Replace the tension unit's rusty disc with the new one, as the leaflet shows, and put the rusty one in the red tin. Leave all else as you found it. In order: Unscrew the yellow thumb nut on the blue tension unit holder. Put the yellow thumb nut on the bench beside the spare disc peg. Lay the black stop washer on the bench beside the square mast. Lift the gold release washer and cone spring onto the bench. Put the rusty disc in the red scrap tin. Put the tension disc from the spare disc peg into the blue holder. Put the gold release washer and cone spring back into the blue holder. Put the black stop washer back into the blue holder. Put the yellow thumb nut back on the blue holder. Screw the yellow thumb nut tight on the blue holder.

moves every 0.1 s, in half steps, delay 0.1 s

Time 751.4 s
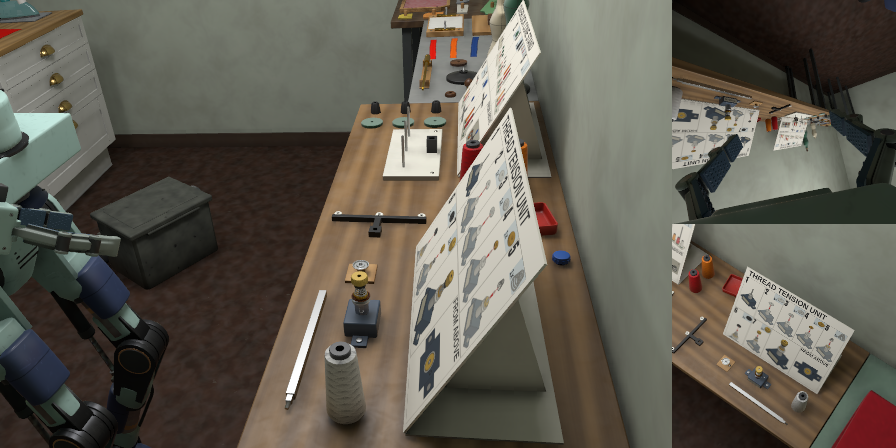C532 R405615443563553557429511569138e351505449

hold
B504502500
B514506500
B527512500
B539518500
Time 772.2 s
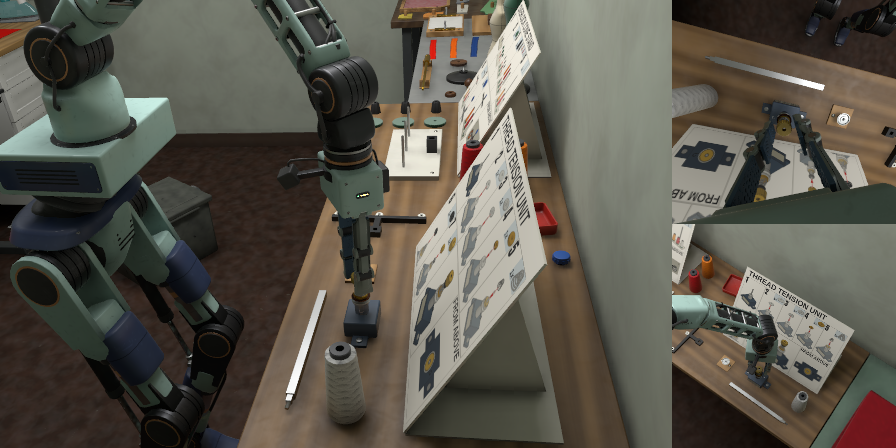C532 R497640443500600500486500599034e451516494

R500500500500608500500
R500498500500572500500
R500500500498530501500
R499500498
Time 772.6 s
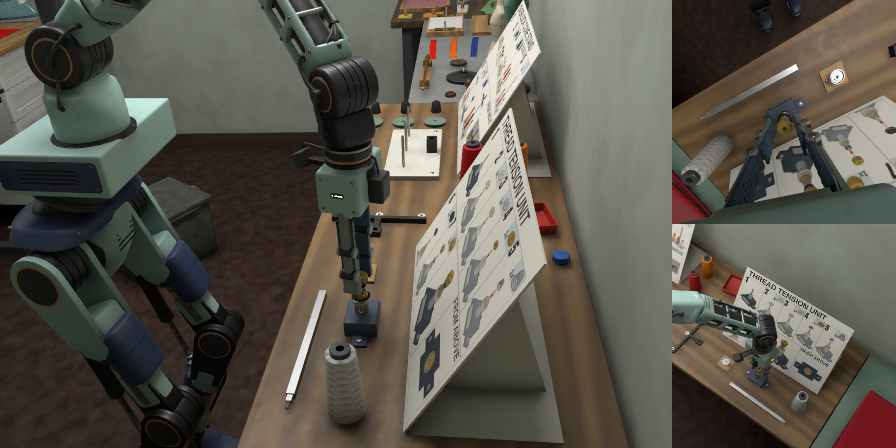C532 R497639443500600500540500592034e453518498

R500500500500500500483
R500500500
hold
hold
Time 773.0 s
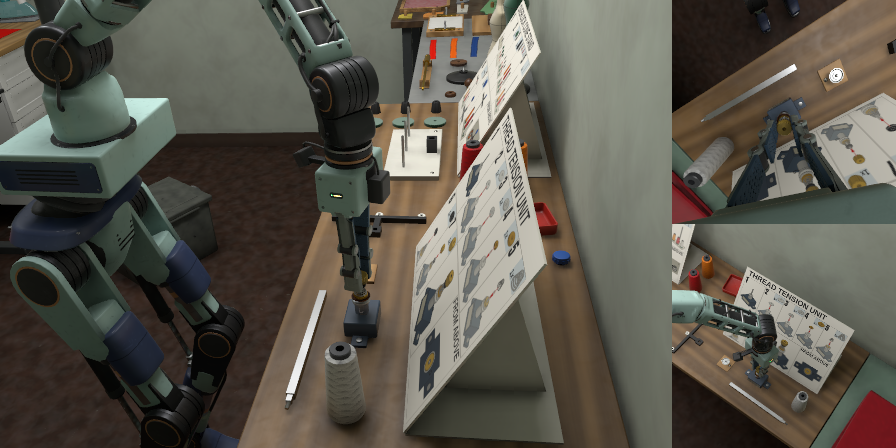C532 R497639443500600500540500592024e453518498

hold
R499500498500498500491
R499500498500496500500
R499500498500462500500
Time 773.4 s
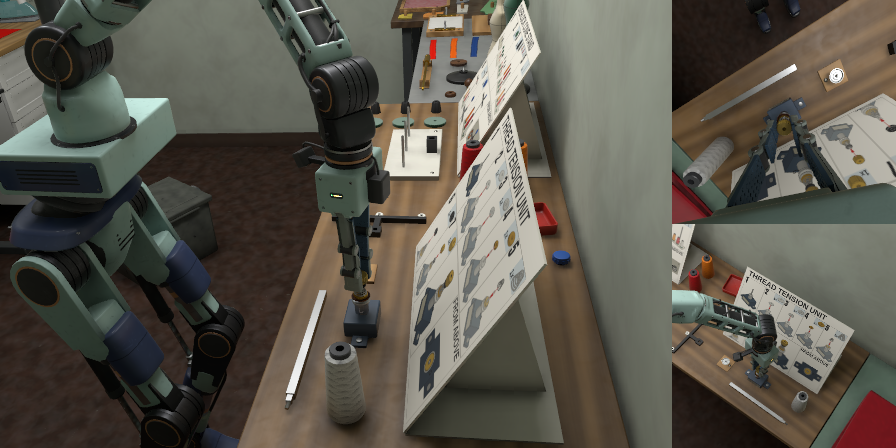C532 R497639443500600500539500592023e453518498

R499500498500418500500
R499500498500396500500
R499502498500392500500
R500502500500390500500
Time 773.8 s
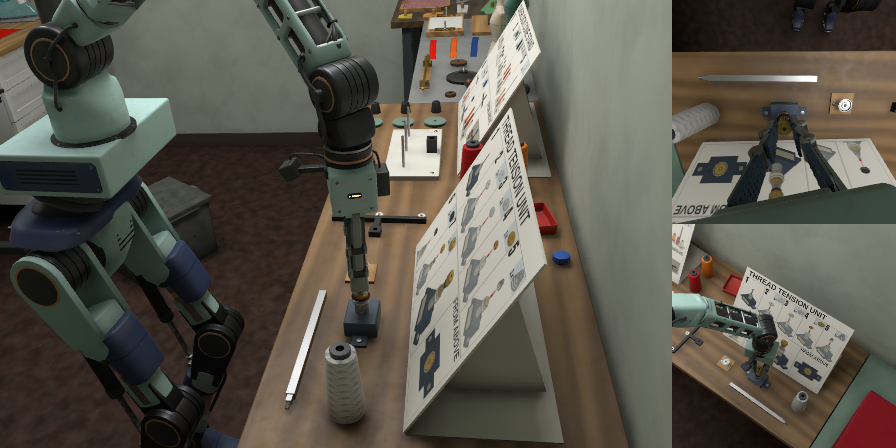C532 R497639443500600500470500595023e449516493

R500502500500390500500
R498502501501388502500
R498502501501390502500
R497502502503390500500
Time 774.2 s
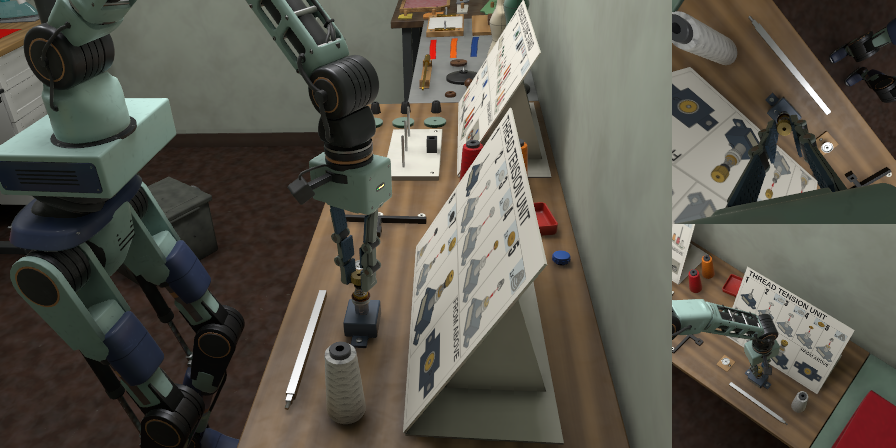C532 R498639443500600499409500542023e445514487

R497502502503390500500e476496461
R497502502501390502500
R495502504501390502500
R495502504502390503500
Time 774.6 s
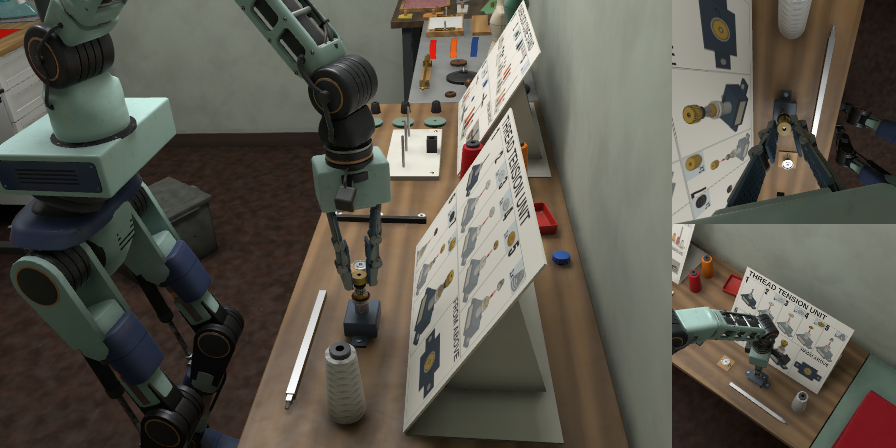C532 R498639443501600499408500461023e440513479

R495502504502388503500
R494502505502390503500
R492502503501390502500
R492502503501390502500
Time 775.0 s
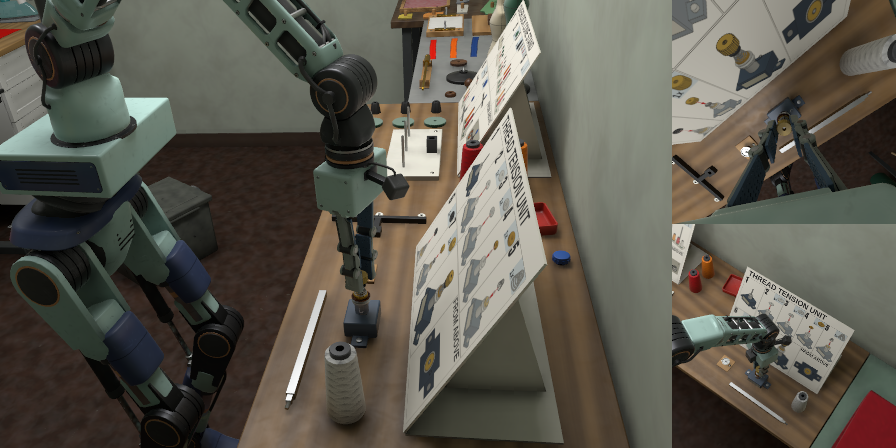C532 R498639443501600499467500405023e436514473

R492502503502390503500
R493502500502388503500e477514462
R493502500501390502500
R493502500501390502500
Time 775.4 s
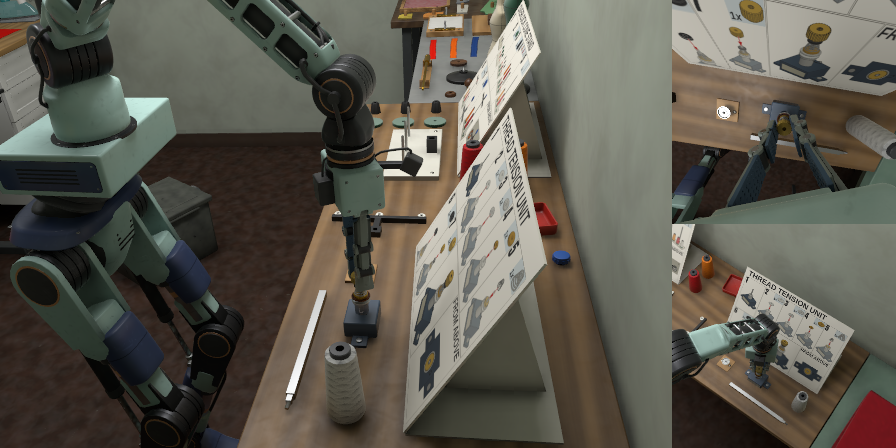C532 R498639443501600500548500412023e432516466

R493502500501390502500
R494502499501390502500
R494502499501390502500
R494502499501390502500
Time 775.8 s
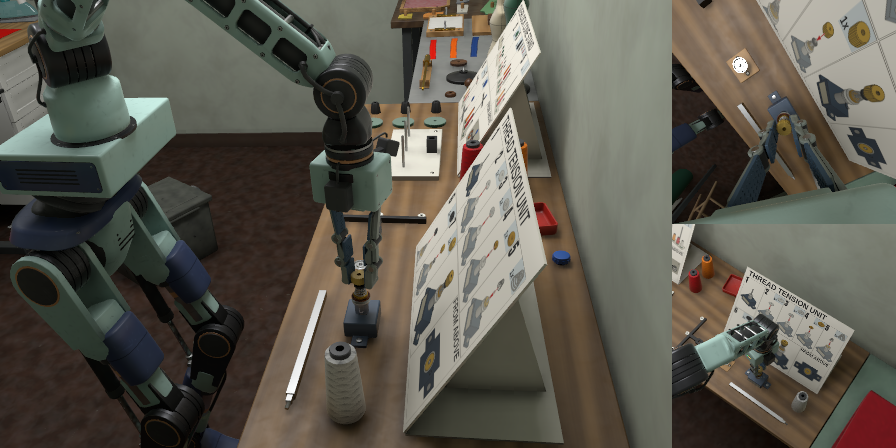C532 R498639443500600500597500476023e427519460

R496502498501390502500e477524465
R496502498501390502500
R496502498500394500500
R497502500500428500500
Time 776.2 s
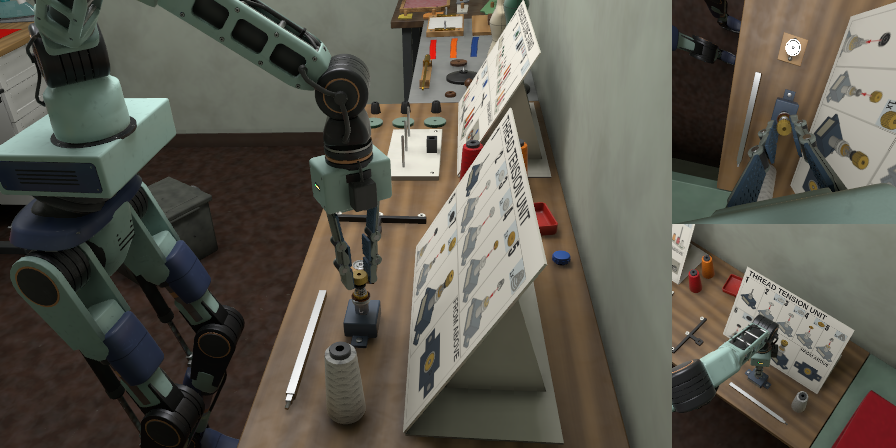C532 R497639443500600500584500555023e423523453

R499502498501470502500
hold
R499502498500500500500
hold
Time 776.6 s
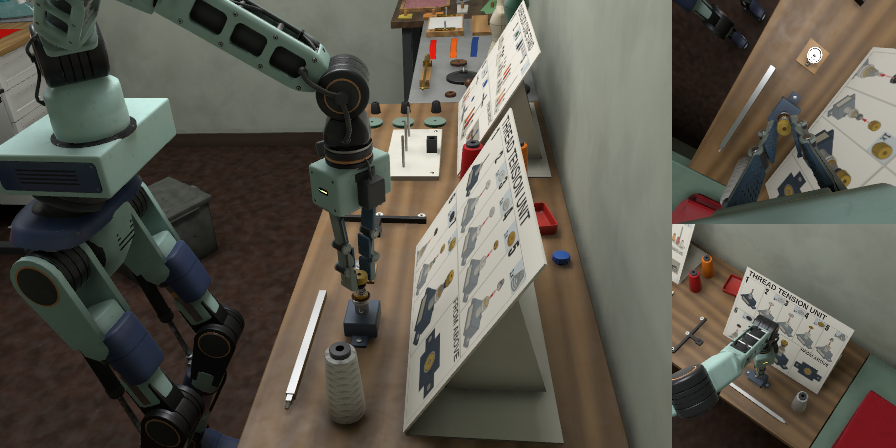C532 R497639443500600500575500566023e422524452

hold
R499502498500500500511
hold
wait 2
R499502498500502500500
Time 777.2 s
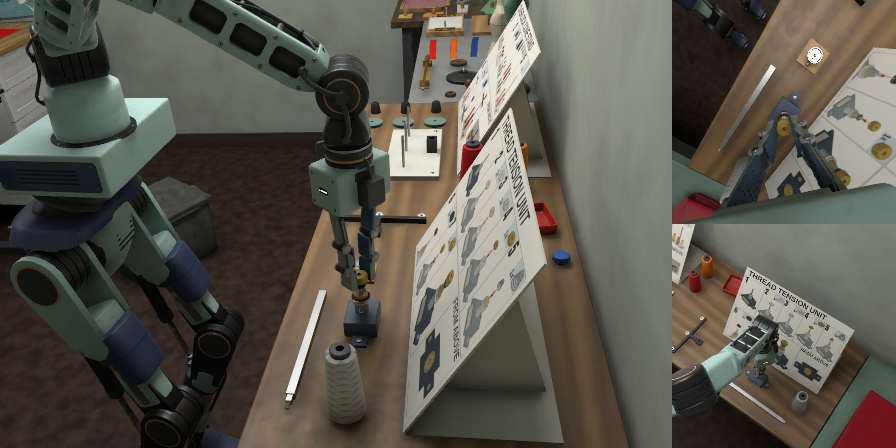C532 R497639443500600500575500566027e422524452

hold
R500500503500504500500
R501500502500538500500
R501500502500580500500
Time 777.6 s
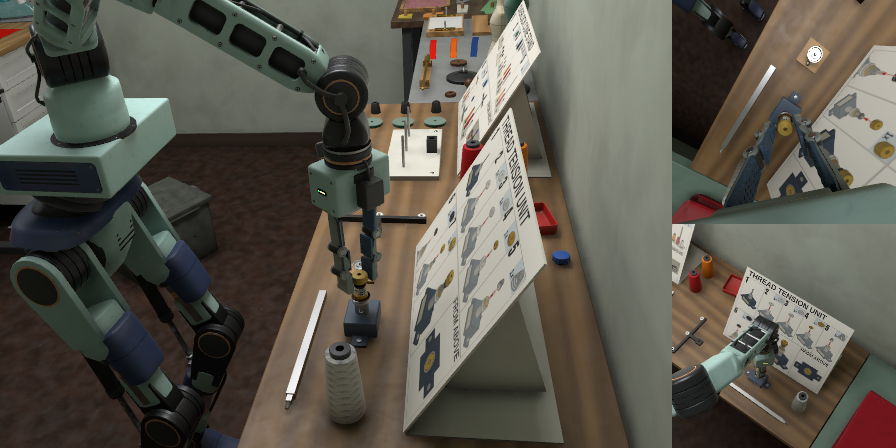C532 R497639443500600500583500556034e423524453

R500500500500604500500
R500500500498610501500
R500500500498610501500
R500498500500612500500e516484525
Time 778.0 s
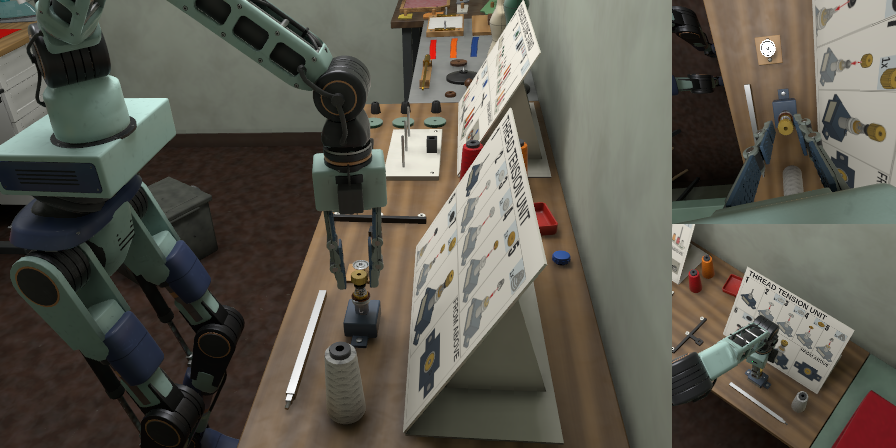C532 R497639443500600500598500479034e427519460

R500498500500610500500
R500500500500610500500
R501500502500610500500
R500500500498610501500
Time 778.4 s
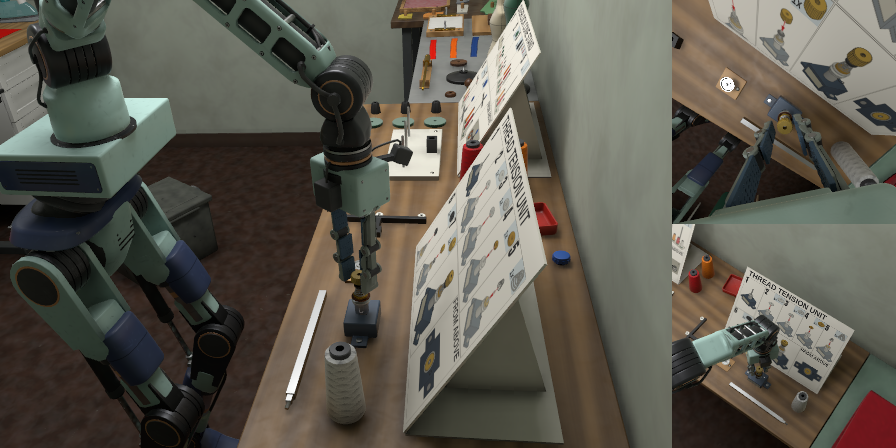C532 R497639443500600500550500414034e431516466

R499500498498610501500
R500500500500610500500
R500500500500610500500
R500500500500610500500e516496525
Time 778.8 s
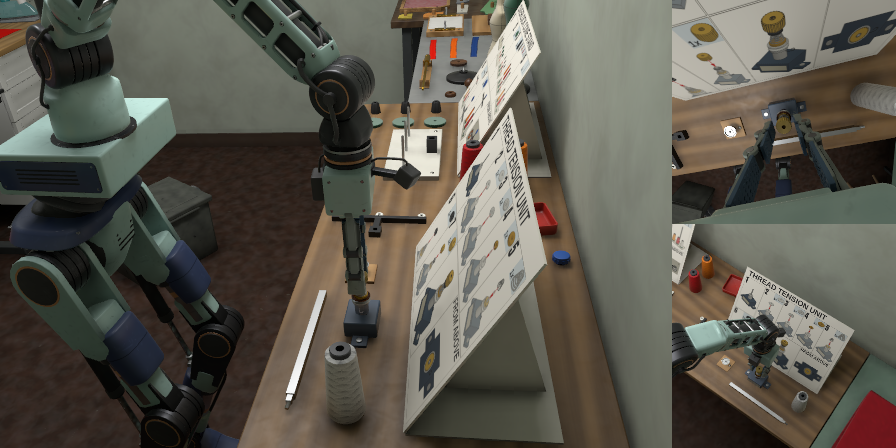C532 R497639443500600500470500405034e436514473

R500500500498610501500
R499500498498610501500
R500498500500610500500
R500500500500608500500
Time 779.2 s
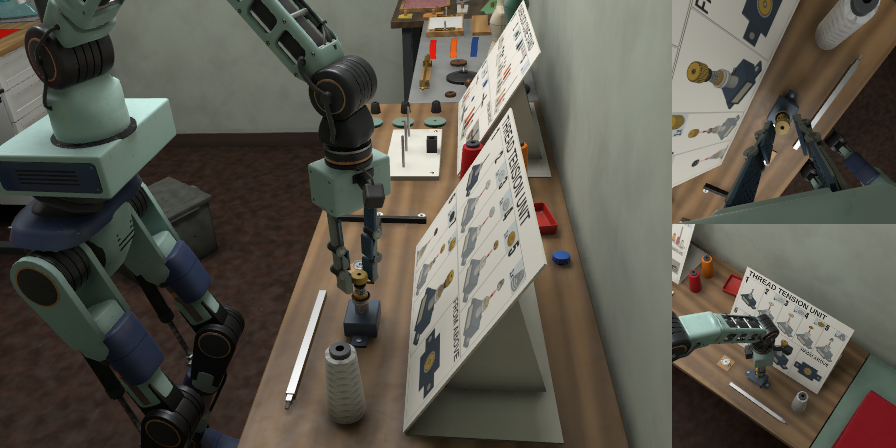C532 R497639443500600500409500458034e440514479

R500500500500610500500
R500500500497610500500
R500500500498610501500
R500500500500610500500
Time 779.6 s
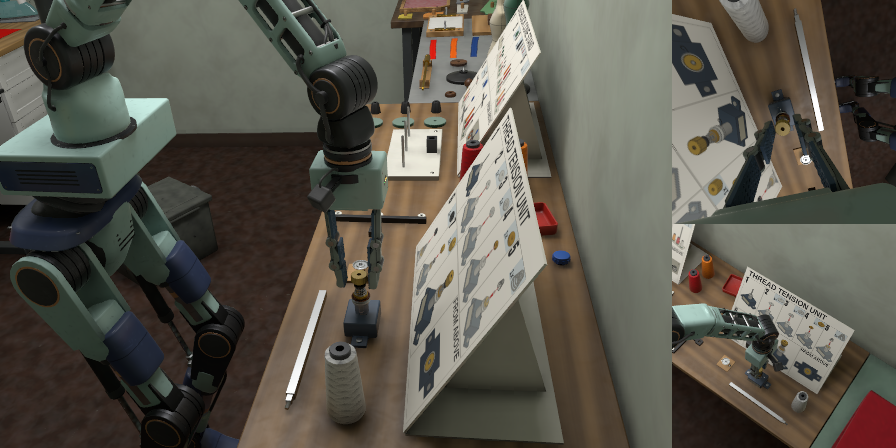C532 R497639443500600500408500539034e445514486

R500500500500610500500e516504525
R500500500498610501500
R500500500498610501500
R500500500499610498500
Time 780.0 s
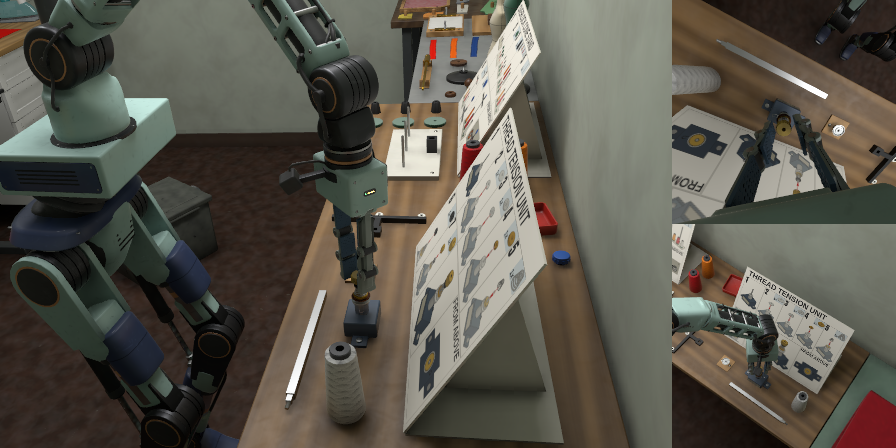C532 R497639443499600500467499594034e449516492

R499500498499610498500
R499500498498608501500
R501500502498572501500
R501500502500528500500
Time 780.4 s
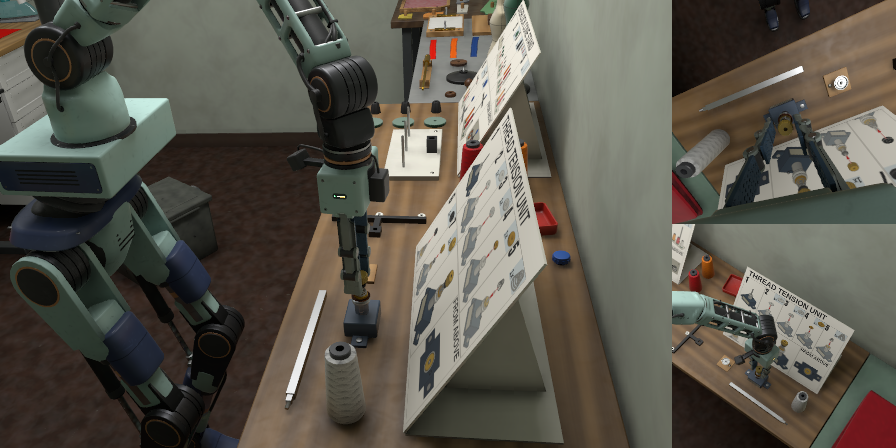C532 R497639443500600500537500593034e453518498

R499500498500506500500
R499500498500500500483
hold
R500500500
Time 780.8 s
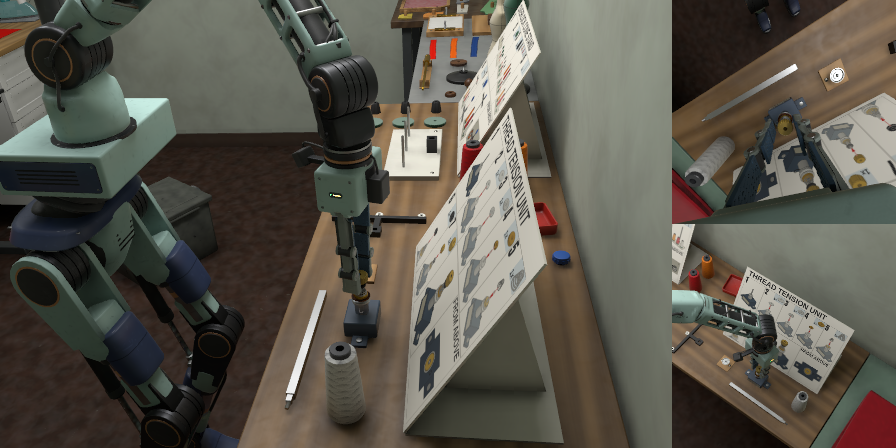C532 R497639443500600500540500592024e453518498

hold
hold
hold
R500500497500496500492
R500500497500462500500
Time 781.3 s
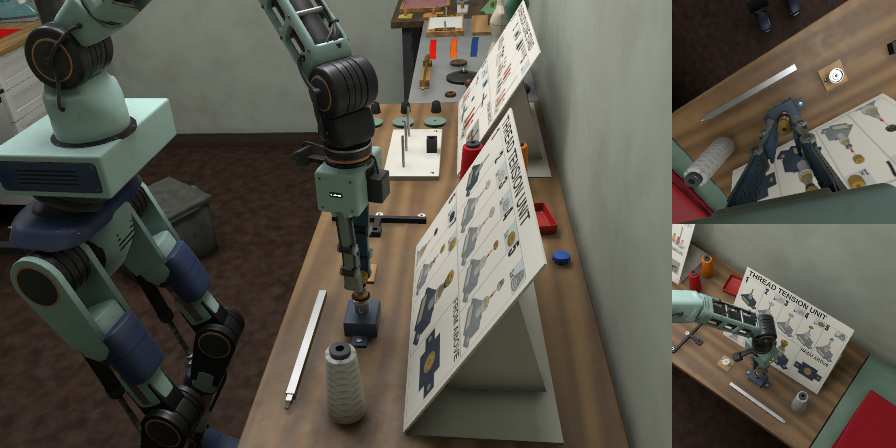C532 R497639443500600500539500592023e453518498

R499500498500418500500
R499500498500394500500
R499500498500392500500
R500500500500390500500
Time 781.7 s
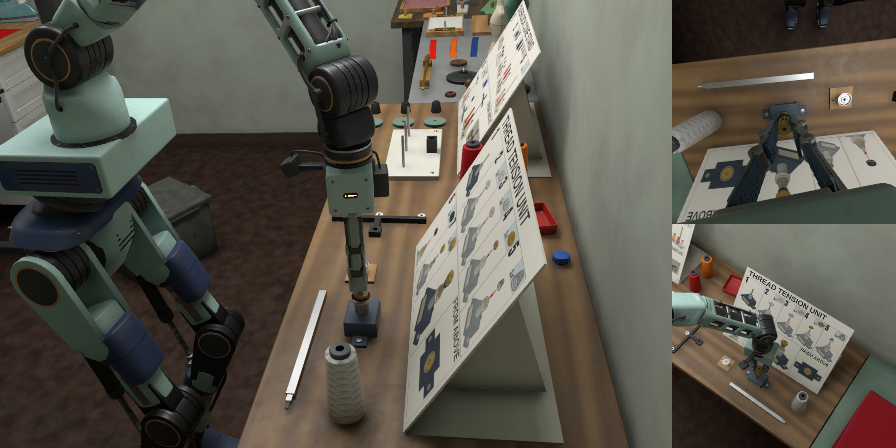C532 R497639443500600500480500598023e449516493

R500502500500388500500e475490463
R498502501501390502500
R498502501501390502500
R498502504503390500500
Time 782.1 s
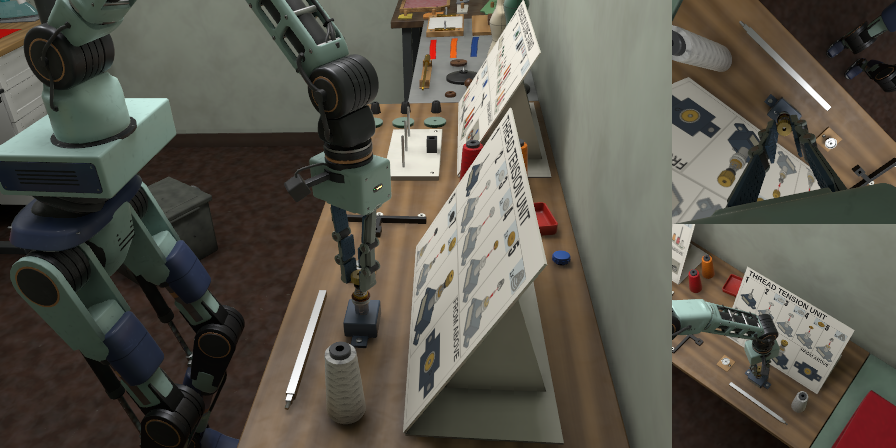C532 R498639443500600499414500551023e445514486

R498502504503388500500
R496502505501388502500
R495502504501390502500
R495502504502390503500
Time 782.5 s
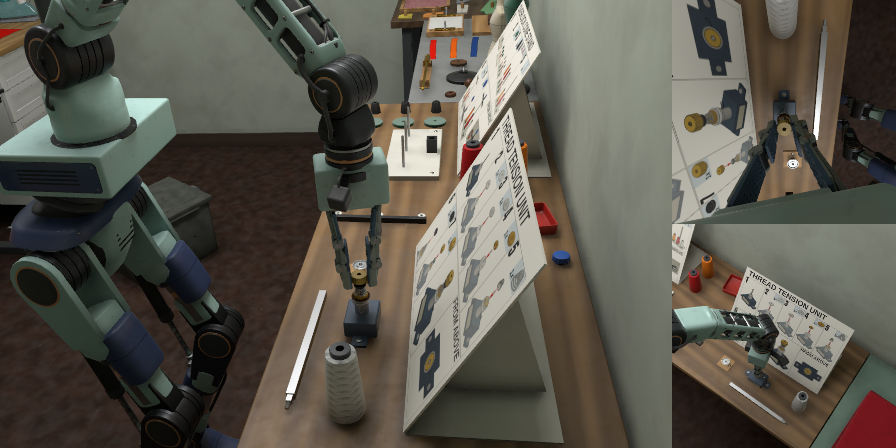C532 R498639442501600499405500470023e440513479

R494502505502390503500
R494502505502390503500
R492502503502392503500
R492502503502390503500
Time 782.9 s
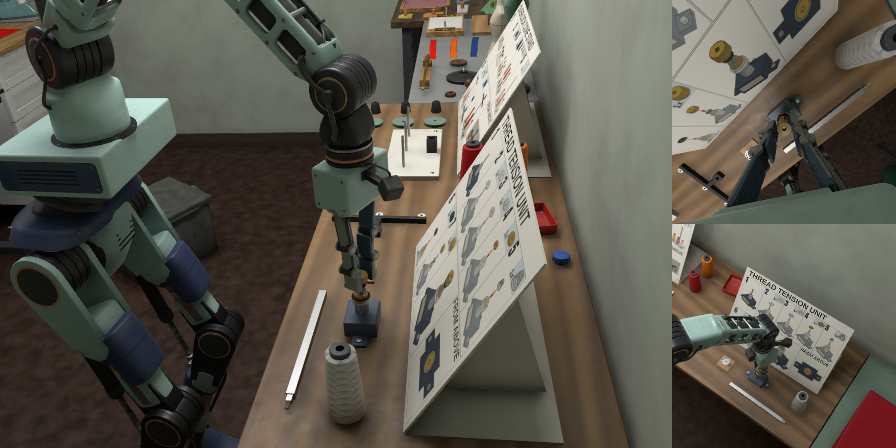C532 R498639443501600499458500409023e436514473

R492502503501390502500e477510462
R491502502501390502500
R491502502501390502500
R493502500500390503500
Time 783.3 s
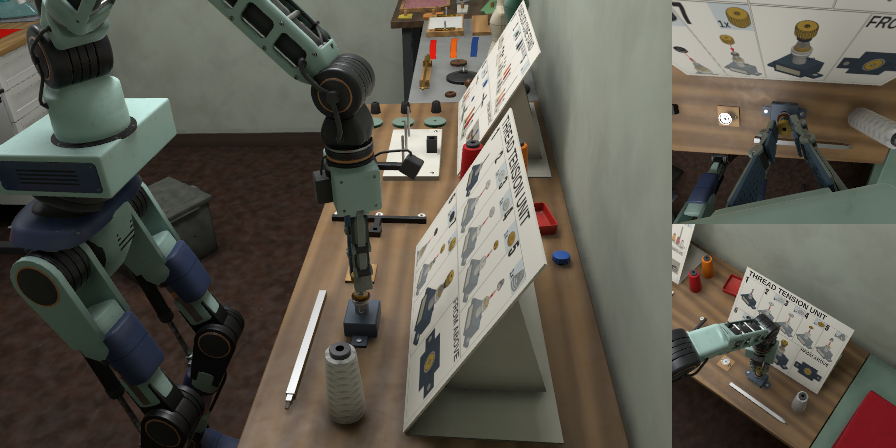C532 R498639443501600500539500408023e431516466

R493502500500390503500
R492502499501390502500
R493502498501390502500
R494502499501390502500
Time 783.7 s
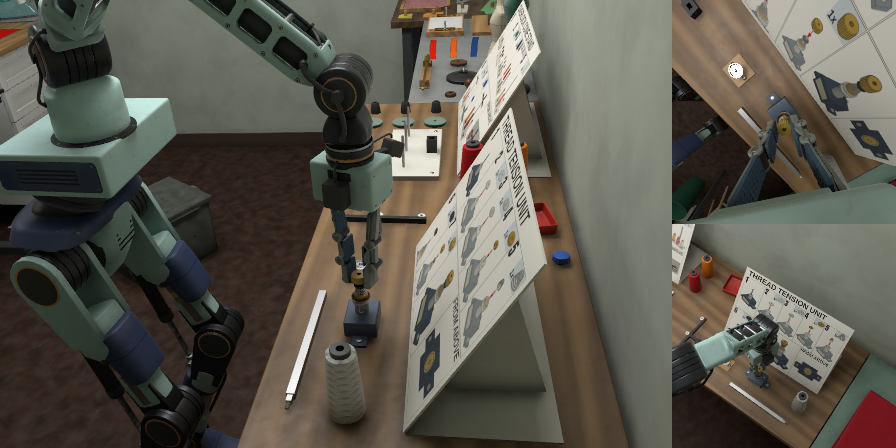C532 R498639443500600500594500466023e427519460

R496502498501390502500
R496502498500390500500e478524467
R496502498500392500500
R499502498501428502500
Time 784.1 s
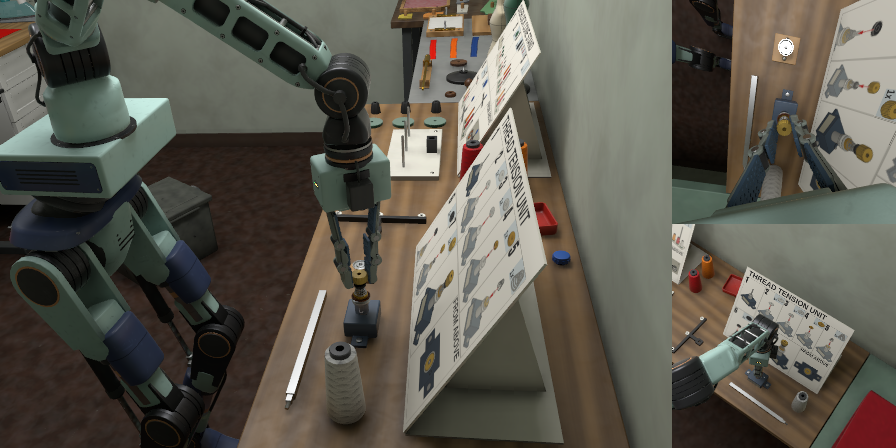C532 R497639443500600500588500547023e423523453

R499502498501470502500
hold
hold
R499502498500502500510
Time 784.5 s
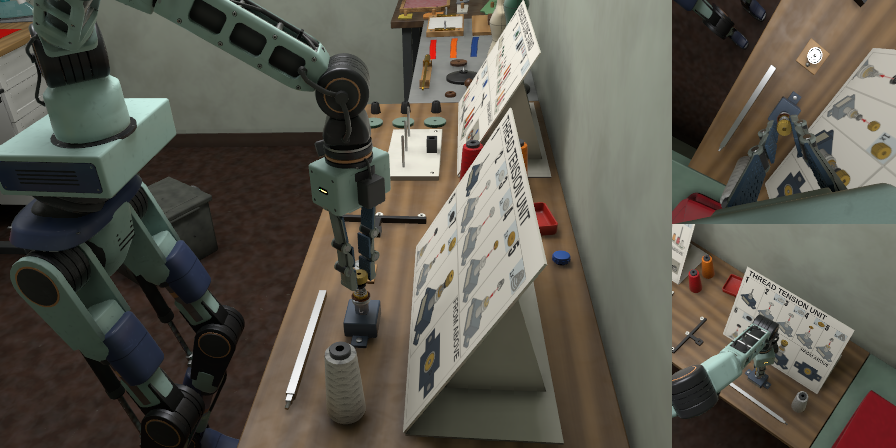C532 R497639443500600500575500566023e422525452

hold
hold
hold
R501500502500504500500
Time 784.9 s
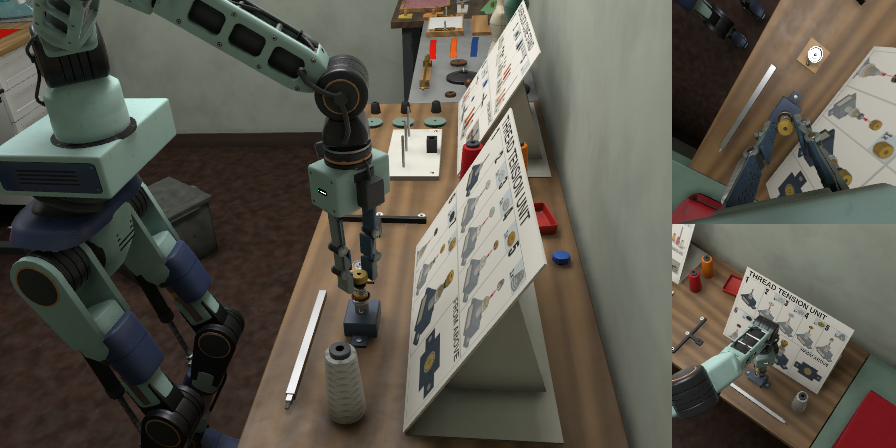C532 R497639443500600500576500565033e422525452

R501500502500538500500
R500500500500580500500
R500500500498604501500
R500500500498610501500
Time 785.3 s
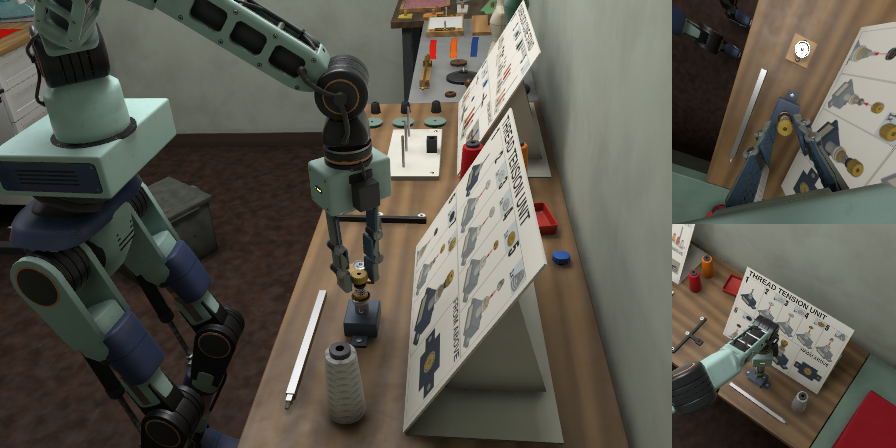C532 R497639443500600500595500531033e425522456

R501500502500610500500
R500498500500612500500
R500498500500610500500e516486525
R500500500498610501500
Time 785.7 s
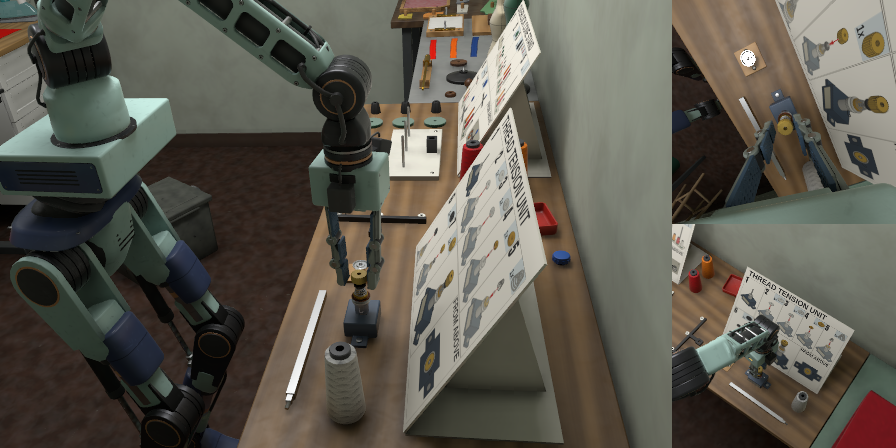C532 R497639443500600500587500450033e429518462

R499502498498610501500
R500500500500610500500
R500500500500610500500
R500500500500610500500
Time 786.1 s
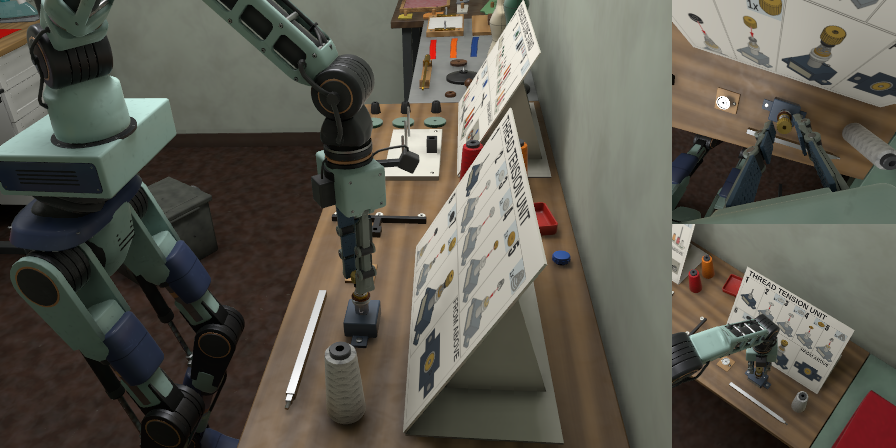C532 R497639443500600500521500402033e433515469

R500498500498610501500
R499498498498612501500
R500500500500610500500e516496525
R500500500500610500500
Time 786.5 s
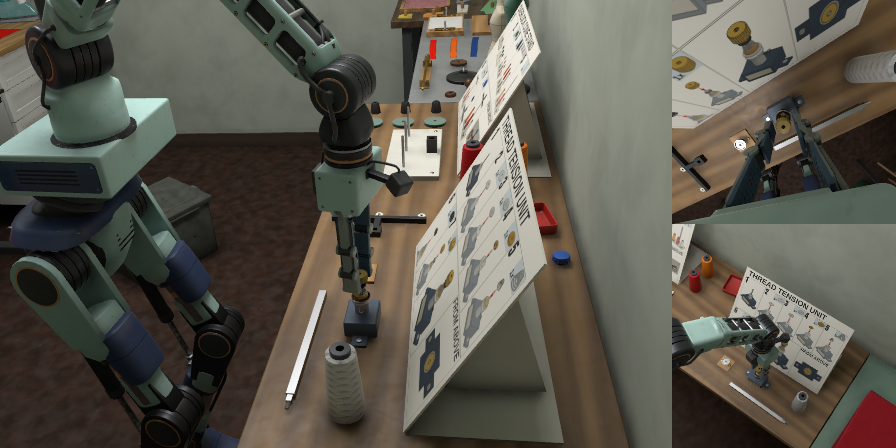C532 R497639443500600500442500418033e438514475

R499500498498610501500
R500500500498610501500
R500500500499610498500
R500500500499612498500
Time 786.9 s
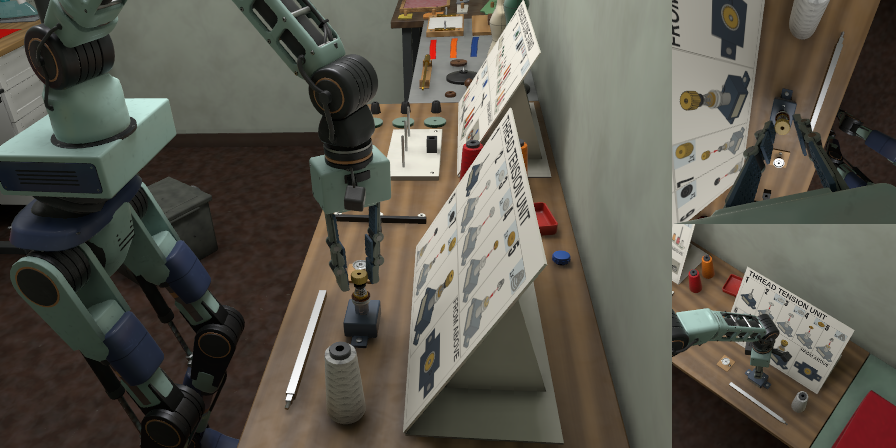C532 R497639443500600500401500488033e442514482

R500500500500610500500
R500500500500610500500
R500500500498610501500e519504526
R500500500498610501500
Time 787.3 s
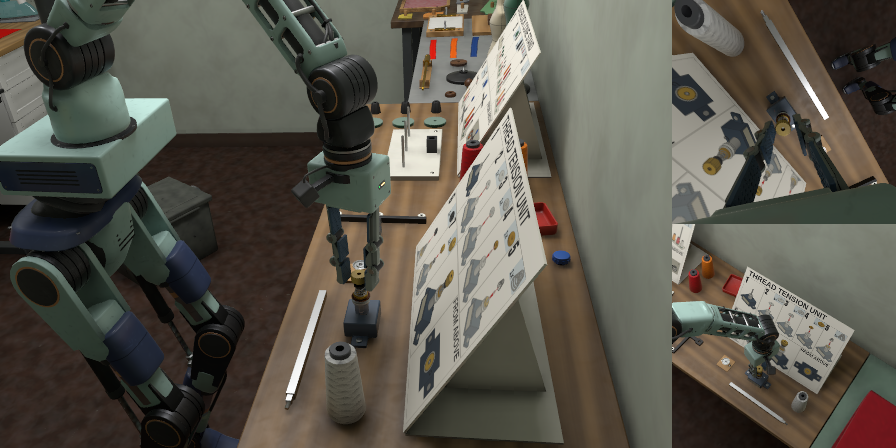C532 R497639443500600500424500566033e446514489

R500500500500608500500
R500500500500610500500
R500500500498610501500
R500500500497608500500
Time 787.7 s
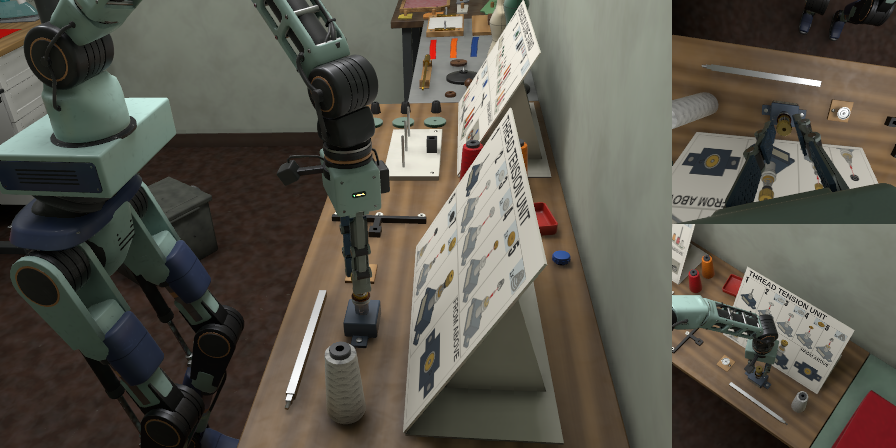C532 R497639443500600501497499600033e451517495

R500500500499572498500
R500500500500528500500
R499500498
R500500500500500500484
